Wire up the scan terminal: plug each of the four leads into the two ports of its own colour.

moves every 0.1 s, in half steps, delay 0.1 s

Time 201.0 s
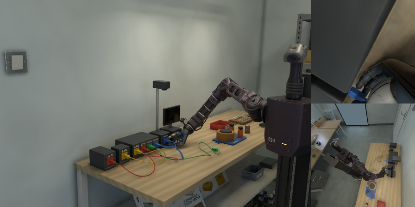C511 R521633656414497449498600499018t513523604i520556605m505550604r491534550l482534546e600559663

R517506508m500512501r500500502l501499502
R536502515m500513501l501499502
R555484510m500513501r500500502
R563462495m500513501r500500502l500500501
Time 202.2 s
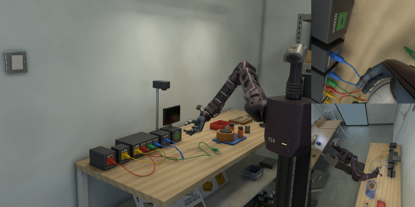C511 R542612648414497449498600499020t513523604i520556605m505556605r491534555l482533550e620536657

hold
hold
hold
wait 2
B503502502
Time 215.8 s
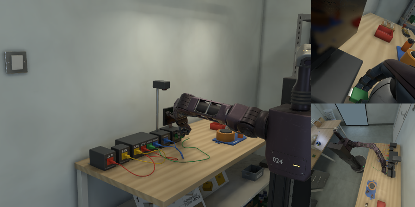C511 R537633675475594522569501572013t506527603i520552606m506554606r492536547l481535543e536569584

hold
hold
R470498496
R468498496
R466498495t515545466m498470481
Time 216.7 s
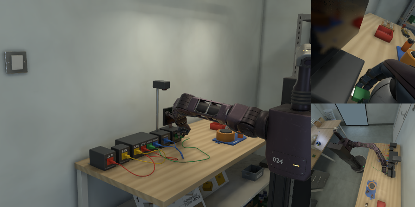C511 R536633675476594523570501572013t504530602i520555606m505557606r492536547l481535543e535569584

R480498497
R490498497
R497498495
R501498494
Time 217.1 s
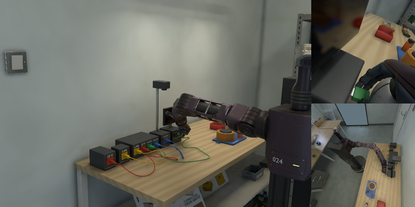C511 R536633675475594523569501572013t505530602i520554606m505557606r492536547l481535543e535568583

R499498494
hold
hold
R497498495t507527488i497482494m499483493
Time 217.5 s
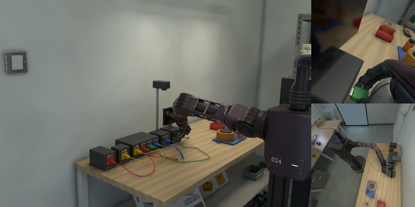C511 R537633675474594523569501573013t506530602i521554606m505556606r492536547l481535543e535567583

Rt499500500i499500500m500499500
Rt500498500i500502500m500502500
Rt500497500i500504500m500504500
R499498496t502491500i500507499m500507499r500500501l500500501
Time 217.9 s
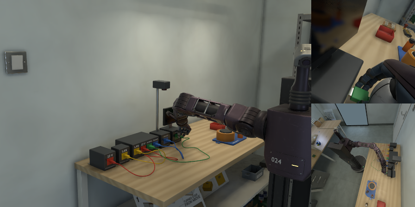C511 R536632674474594522568502573018t506527603i521557607m506559607r492536547l481535543e535567583

Rt505491501i499506499r500497503l501498504
Rt505494501i499502499m500500499r500498505l501499503
Rt504499501i499498500m500496499r500499503l501499505
R503498496499498496500r500500502
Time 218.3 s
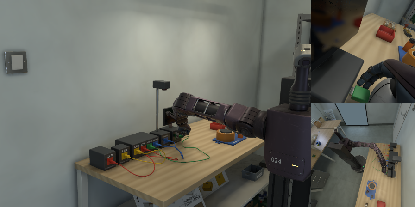C511 R536632674473594522568502573031t510518604i520562605m506563606r492534551l482534546e535567583

R505500495493494489500r500500502l500499503
R505502495494492487500t501500500
Rr500500502l500500501
R503500496498498498500r500500502
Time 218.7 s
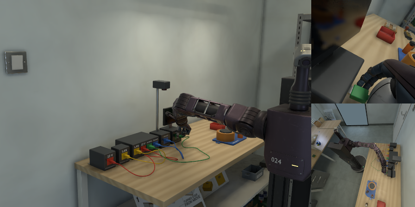C511 R537633674479596518565500576028t512519604i520560606m506560605r492534553l482533549e535568584

hold
hold
Rt500504500i500494499m500495500
hold
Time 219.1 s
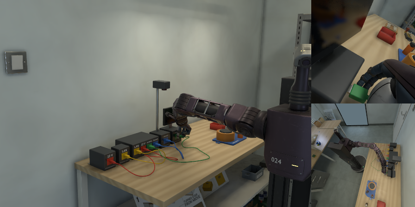C511 R537633674479596518565500576026t512520604i520558606m506559605r492533555l482533550e536568584

Rt500504500i500494500m500495500
Rt500504500i500501500m500495500
Rm499500500
Rt501504499i500496499m499497499
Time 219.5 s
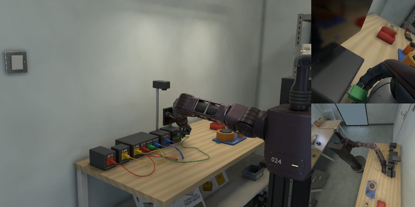C511 R537633674479596518565500576019t512524604i520556605m505555606r492533555l482533550e536568584

Rt502517494i499489497m499490495r500501499l500500499
Rt503528488i498483495m500484493r500500497l501500498
Rt504531485i497482493m500483492
Rr500500498l501500498
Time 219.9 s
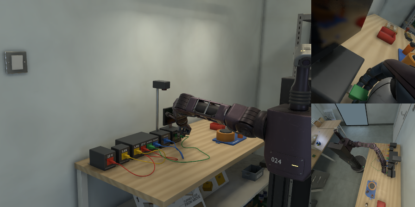C511 R537633674479596518565500576015t513526604i520553605m507553605r492534553l482533548e536568584

Rr500500498l500500498
Rr500500498l500500498
Rr500500498l500500498
hold
Rt507542473i497475489m496477487r500501498l500501498
R500500498t508545466i496473486m496474484
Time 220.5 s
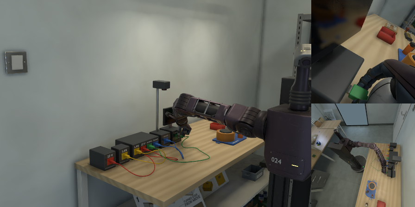C511 R537633674479596518565500576014t513526604i519553605m507553605r492534549l482533545e536568584

R500502498t508547464i496471485m496472483
Rr499501499l500501499
Rt509545466i494470485m498474484
Ri494469484
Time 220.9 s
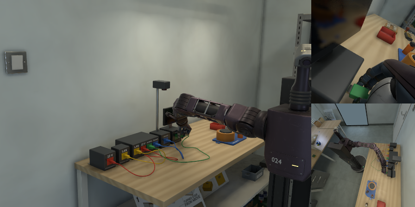C511 R537633674479596518565501576012t512528603i521554605m505551605r491535548l482535543e536568584

hold
Rr500501499
R498504498
R498506498
hold
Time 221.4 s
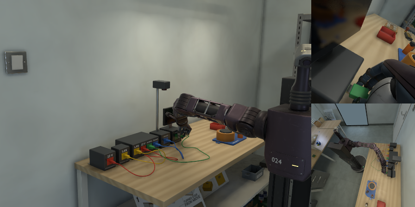C511 R537633674478596518565501576012t513528603i521554605m505551605r491536547l482535543e536568584

hold
hold
R496506499
R494508499
R492508499
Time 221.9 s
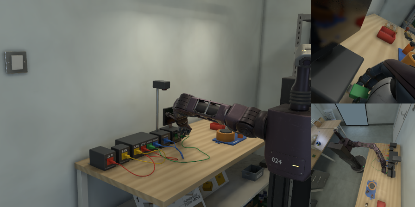C511 R537633674479596518566500576012t512528603i521554605m505551605r491536547l482535543e536568584

R490508501
R490506501
Ri493468483m498475483
R490504499
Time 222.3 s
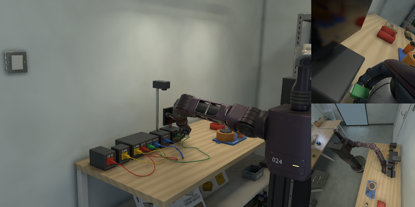C511 R537634674479596518566500575011t511528603i521554605m505551605r491536547l482535543e536569584

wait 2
R488504498
R486504500
R482504499
R480504501t511543468i494467482
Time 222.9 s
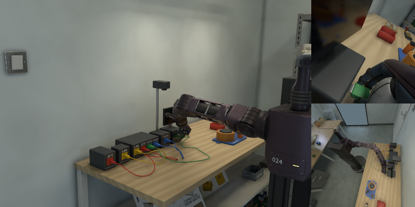C511 R537634674479596518566500575011t511529603i521554606m505551605r491536547l482535543e536569584

R480504501
Rt511544466i494469484
hold
Rt510537470i495471485m499484490
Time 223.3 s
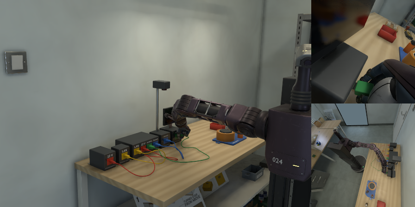C511 R536636674479596517566501575000t512538600i519549604m505541600r491536547l482535543e536570585

Rt509536471i495473486
hold
R488486498t509537470i494472485m499484490
R494490497
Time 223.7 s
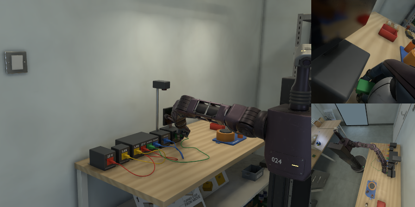C511 R536636674479596517566501575000t512538600i520550604m504540600r491536547l482535543e536570585

R496494497
R501496496
R501496496
Rt509538469i493472485m499484489
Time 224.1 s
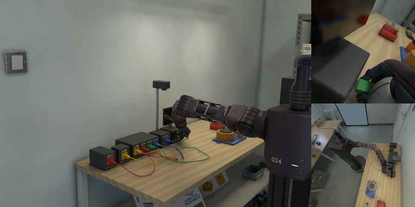C511 R536637674479596517566501575000t512537600i521549604m505540601r491536546l482535543e536570584

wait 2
Rt508535473i494474487m499486490r500500501
R500494498t504520489i496486494m500497497l500500501
R502494500t501497501i499500499m501510503r500498505l501498505
R504496501t500488504i500505501m501514505r500498508l501498506
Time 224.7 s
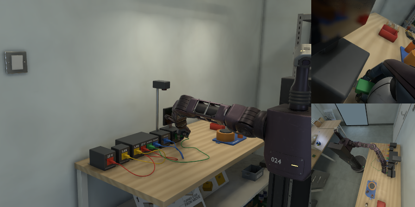C511 R536637674479596518565500576000t512536601i519550605m505543602r492535548l482534545e536570585

Rt500486504m500513504r500498508
Rt501488503i500503501m500507502r500500506l500500503
R500498498t500496501i500501500m500502500r500500504
Rt500501500m500499500r500500501
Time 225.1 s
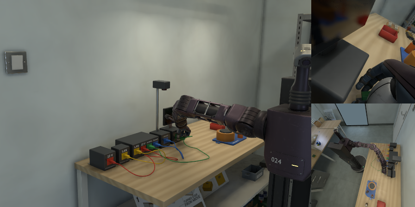C511 R537637674479596518565500576020t513522605i520555606m505555606r492534557l482533550e536570585

Ri500499499r500500499
Rt500502499
Rm500499499
hold
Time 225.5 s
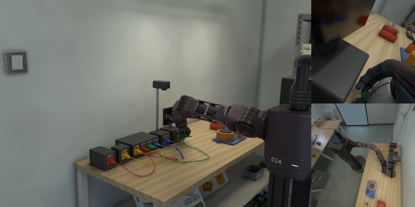C511 R537636674479596518565500576017t513524604i520554605m505554606r492534556l482533550e536570585

hold
hold
R501506496t500493500i500507500m500507500
R503514496t500492500i500508500m500508500
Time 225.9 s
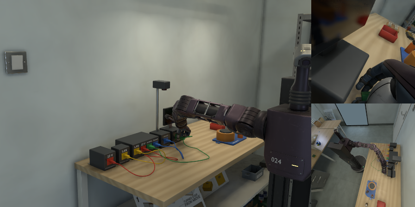C511 R537637674479596518565500576020t513523604i520555605m505556605r492534556l482533550e537570585

R505514497500498500500
R507508495500496498500
R509500491497486495500
R514494490495474493500
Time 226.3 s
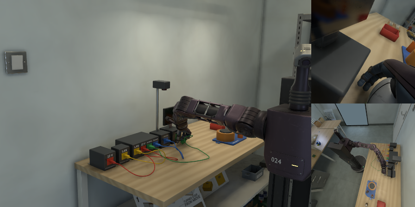C511 R538639674480597516562500578032t513517604i520562605m505562605r492534556l482533550e537571585

R516490490493468491500
R515490492495468491500
R511492495497478494500
hold
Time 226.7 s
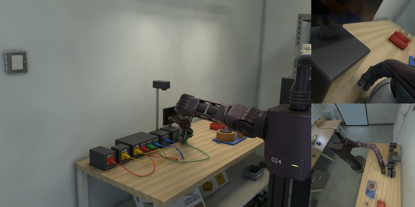C511 R540638673482598509546500589032t513517604i520562605m505562605r492534556l482533550e537568585

hold
hold
hold
R501476496t500503500m500499500
R503456496500496498500t500509499i500497500m500497499r500500498l500500499e499474496
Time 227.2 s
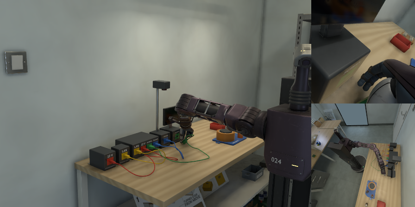C511 R541638673483598508545500589032t513517604i520562605m505562605r492534556l482533550e537568585

R506458497496484497500t500503500i500499500m500499500r500500499l501500500
R512478498493470495500t501508499i500496500m500496500r500500499l500500499
R514490498493464495500t500497501i500500501m500500501r500500501l500500501e507514509
R512494498495462493500e505518507
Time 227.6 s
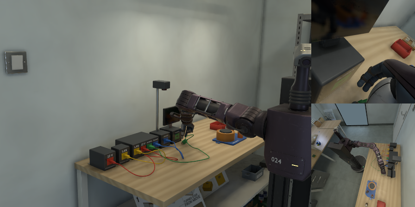C511 R542631673484599503533502594022t513524604i520559605m505559605r492534555l482533549e538565585

R512492498497462494500i500501500e505524509
R512494498497462495500e507528509
R512492498499462496500t500499500e507526509
R512492498501462496500e509524509
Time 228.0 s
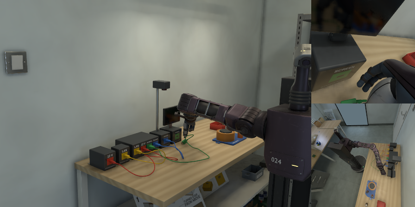C511 R545630672488599497507504600027t513520605i520560605m505560605r492534556l482533550e539570587

R512492498503462496500e511522510
R513494496503462496500e512522512
R513494496503462496500
R513494496505464497500
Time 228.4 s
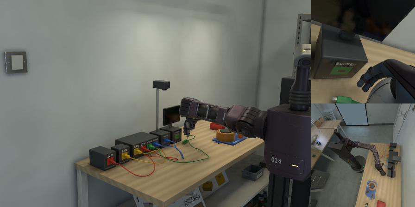C511 R547629672492600495481503598028t513519605i520560605m505560605r492534556l482533550e541573589

R513494496506464497500
R513492496506466497500
R509494495504476499500
R503498496
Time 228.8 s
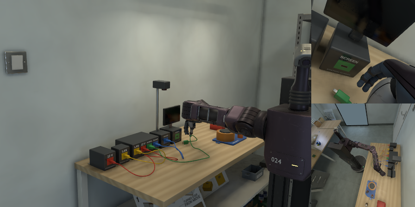C511 R550628672495600497458500591028t513519605i520560605m505560605r492534556l482533550e543577591

hold
hold
hold
hold
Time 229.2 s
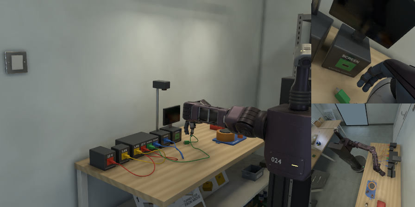C511 R550628672495600497456500590028t513519605i520560605m505560605r492534556l482533550e543577591

hold
R499498496
B499500500
R497498494 B498500500
R495498491 B497499499
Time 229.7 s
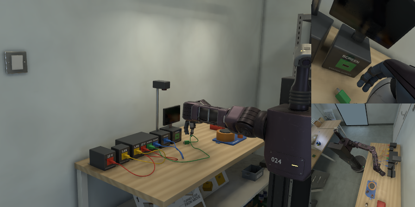C511 R550628672495600498457500590028t513519605i520560605m505560605r492534556l482533550e543576591

R493498489 B497499499
R491498489 B496499499
R490498486 B495499499
R488498484 B493499498
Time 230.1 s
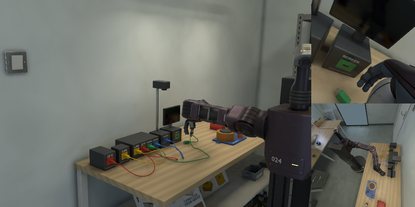C511 R549628672495600498457500590028t513519605i520560605m505560605r492534556l482533550e543574591

R486498484500498498500 B493499498
R484498482 B492499498
R485498480 B492499498
R483498477 B491499497
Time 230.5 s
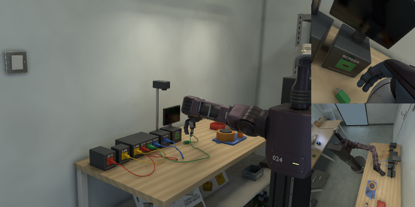C511 R550628672495600498457500590028t513519605i520560605m505560605r492534556l482533550e543570592

R481498477500498500500 B490498497
R479498475 B489498497
R477500475 B489498497
R476498472 B488498497
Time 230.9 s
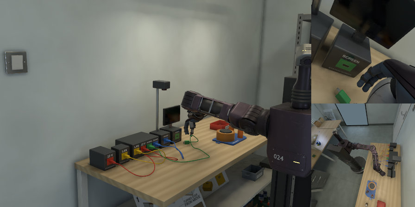C511 R550628672495600498457500590028t513519605i520560605m505560605r492534556l482533550e543564593

R474496470500498500500 B487498497
R476498470 B486498496
R474498470500498500500 B486498496
R472498468 B486498496
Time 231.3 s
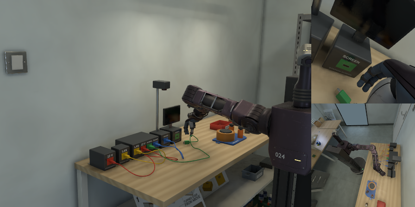C511 R550628672495600498457500590028t513519605i520560605m505560605r492534556l482533550e545558595

R470498466500498500500 B485498496
R470498466 B485497496
R470498466500498500500 B484497496
R469500465500498500500 B484497495
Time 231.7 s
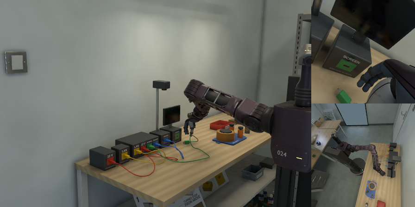C511 R549628672495600498457500590028t513519605i520560605m505560605r492534556l482533550e547553597

R467500463 B483498495
R467498463500498500500 B483498495
R467498461500496500500 B483497496
R467498461 B483497496
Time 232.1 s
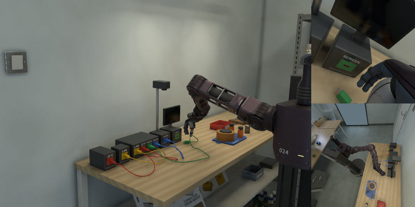C511 R549628672495600498457500590028t513519605i520560605m505560605r492534556l482533550e551548598

R465500461 B482497495
R465498461500498500500 B482497495
R467498461 B482497495
R465500461 B482497495
